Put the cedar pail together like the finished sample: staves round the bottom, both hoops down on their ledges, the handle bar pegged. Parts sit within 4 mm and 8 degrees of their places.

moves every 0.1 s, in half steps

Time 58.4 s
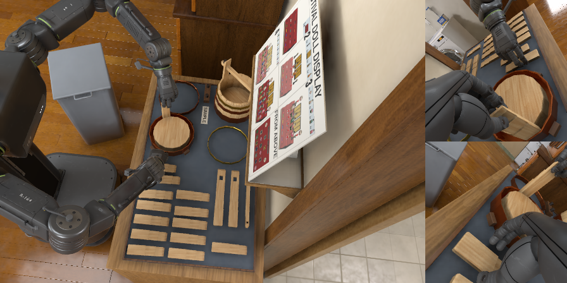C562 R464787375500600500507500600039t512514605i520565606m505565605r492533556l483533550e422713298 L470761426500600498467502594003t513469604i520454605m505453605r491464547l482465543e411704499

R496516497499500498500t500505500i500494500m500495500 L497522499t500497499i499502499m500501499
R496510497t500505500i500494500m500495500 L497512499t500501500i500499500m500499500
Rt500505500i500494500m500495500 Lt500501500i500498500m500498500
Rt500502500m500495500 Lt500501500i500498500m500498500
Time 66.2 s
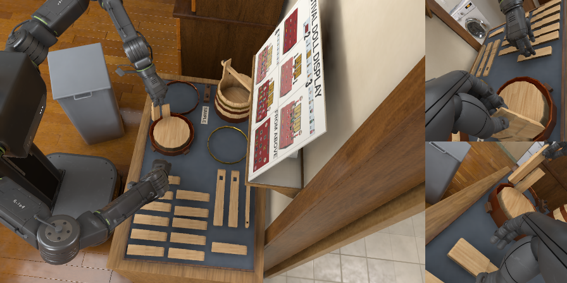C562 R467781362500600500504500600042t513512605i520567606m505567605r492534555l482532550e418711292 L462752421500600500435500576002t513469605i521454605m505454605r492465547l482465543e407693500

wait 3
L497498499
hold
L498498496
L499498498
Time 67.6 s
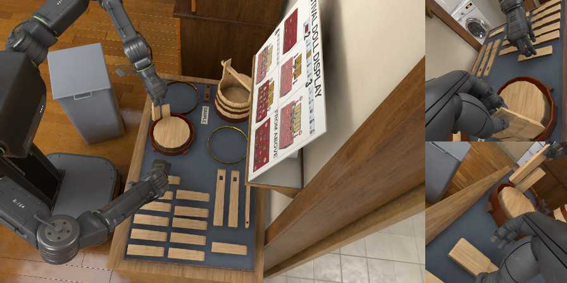C562 R467781362500600500504500600042t513512605i520567606m505567605r492534555l482532550e418711292 L463752421501600501435500576002t513469605i521454605m505454605r492465547l482465543e407693500

R500512500 L504510503508502489500
R499512498 L504510503506502490500t501486495i498509497m500507497r500499499
R499512498 L501512502
R497514499 L498512501
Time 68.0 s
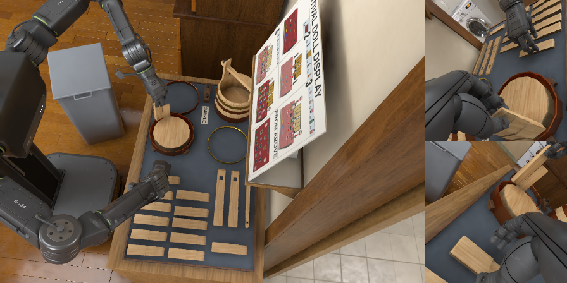C562 R468783362500600500504500600042t513512605i520567606m505567605r492534555l482532550e419712292 L464754422506600505435501576002t512469604i521455606m506454606r492464547l482465543e408693499

R498514501 L498514501
R498512501 L497514499
L500514500
R497498499 L497498499
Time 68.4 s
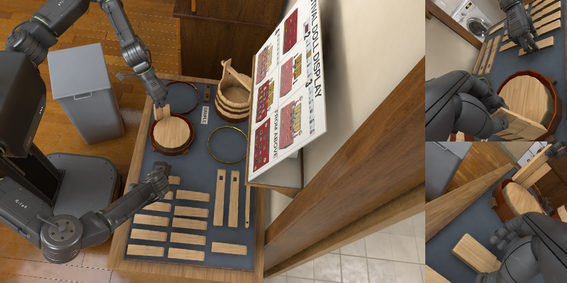C562 R468785362500600500504500600042t513512605i520567606m505567605r492534555l482532550e419714293 L464756422507600505436501576002t512469604i521455605m506454606r492464547l482465543e408694499

hold
hold
Lt504486495i497507497
hold
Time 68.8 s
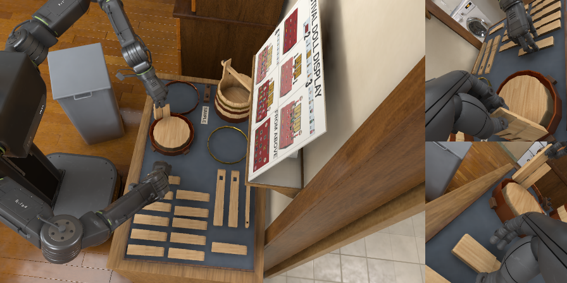C562 R468785362500600500504500600042t513512605i520567606m505567605r492534555l482532550e419713292 L464756422507600505436501576002t512469604i521455605m506454606r492464547l482465543e408694500

hold
L497486499
L497476499
L497476499
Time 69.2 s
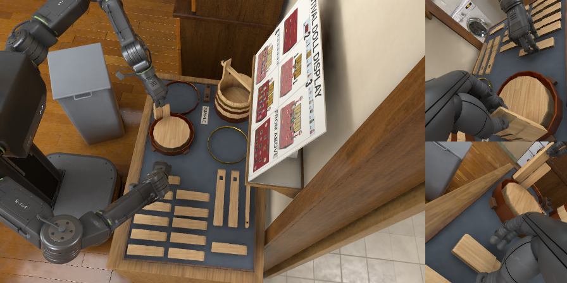C562 R468785362500600500504500600042t513512605i520567606m505567605r492534555l482532550e419713292 L464754422507600505436501576002t512469604i520455606m506454606r492464547l482465543e408694500

hold
hold
hold
hold
L498500501498496496500
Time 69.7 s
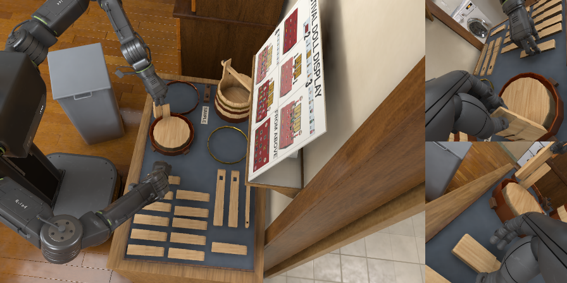C562 R468785362500600500504500600042t513512605i520567606m505567605r492534555l482532550e419713292 L464753422507600505436501576002t512469604i520455606m506454606r492464547l482465543e407693500

R499500498 L498504501496492493500
L498508501494490492500
L497512499495492494500
L497514499496494496500
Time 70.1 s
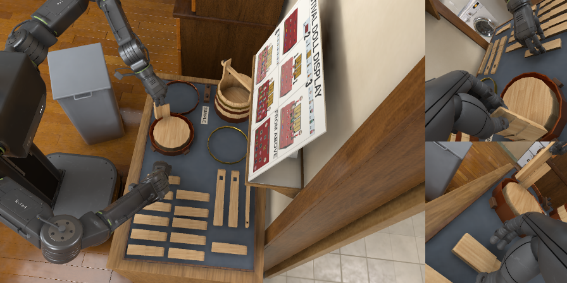C562 R468785362500600500504500600042t513512605i520567606m505567605r492534555l482532550e419714292 L464754422510599503432505573002t512469604i520455606m506454606r492464547l482465543e406695501

L497514499
L498512501
L498512501t504485495
L498512501
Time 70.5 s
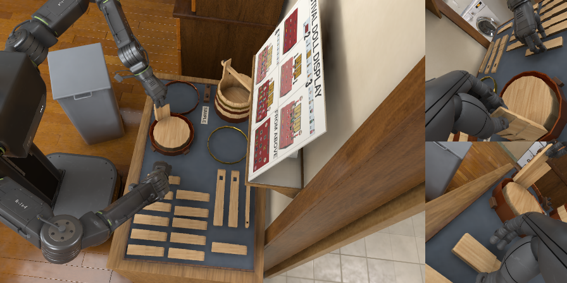C562 R468785362500600500504500600042t513512605i520567606m505567605r492534555l482532550e419714292 L464756422511599502431506572002t512469605i520455606m506454606r492464547l482465543e406696501

L498512501
L499510498
hold
hold
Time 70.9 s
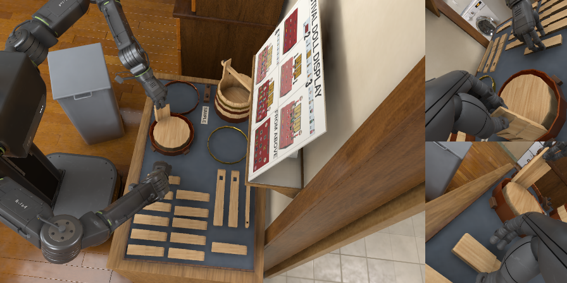C562 R468785362500600500504500600042t513512605i520567606m505567605r492534555l482532550e419714292 L464758422511599502431506572002t513469605i520455606m506454606r492464547l482465543e407697501

hold
hold
R498508501 L496510502
R497514499 L496520502
R497520499 L496528500
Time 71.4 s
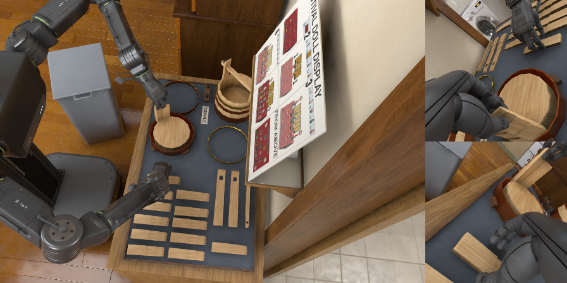C562 R468786362500600500504500600042t513512605i520567606m505567605r492534555l482532550e419714293 L464759422511599502431507572002t513469605i520455606m506454606r492464547l482465543e407697501

R497520499t500503500i500497500m500497500 L497530499t503489496i498506498m499506497
R497516499t500508500i500491500m500492500 L497522499t501496499i499502499m500502499
R498510501t500511500i500494500m500489500 L497514499t500501500i500499500m500499500
Rt500504500i500493499m500495500 Lt500501500i500499500m500499500
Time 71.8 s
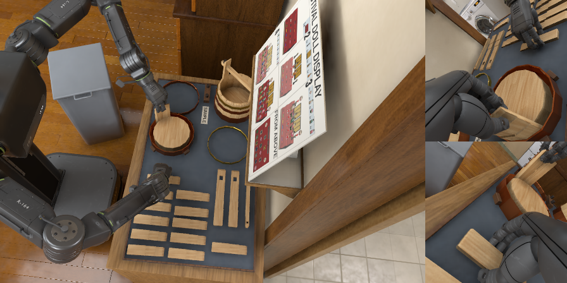C562 R468789362500600500504500600029t513518605i520560606m505560606r492534555l482532550e419716293 L464764422511599502431506572004t512470605i520454606m506453606r492464547l482465543e408699501

Ri500497499m500499499 Lt500502500i500498500m500498500
R497500499t500505499i500496499m500498499 Lt500502500i500498500m500498500
Rt501511497i499495499m500496498r500500497l500501498 L499494498t500505500i500493500m500493500r500501501l500500501
Rt501513497i499494499m500495499l501500498 L502472495500498504500t500506500i500492500m500492500r500503503e506478490
